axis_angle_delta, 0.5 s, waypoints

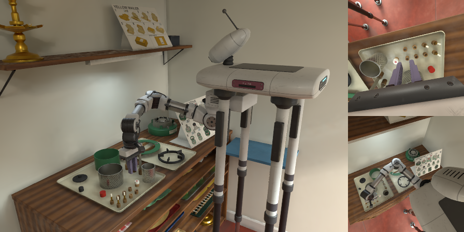R 415 467 990, 0 0 -100, -5 100 0, 20. Base. Camera -401 1225 1613, 57 -76 -31, -80 -59 -2

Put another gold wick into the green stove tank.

position: -1.5 7.9 -4.8; rotation: 0.03 -0.16 0.99 3.2
base: 0.0 0.0 0.0
